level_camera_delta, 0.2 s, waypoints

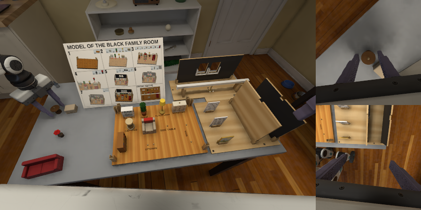R 418 275 173, 0 100 0, 100 0 2, 128. L -497 533 363, 0 100 0, 41 0 91, 54. Base. Head 2 54. Camera 562, 0 81 59, 100 0 0

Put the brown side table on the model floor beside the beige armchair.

R500500500 L500500500500500500480 B500500500
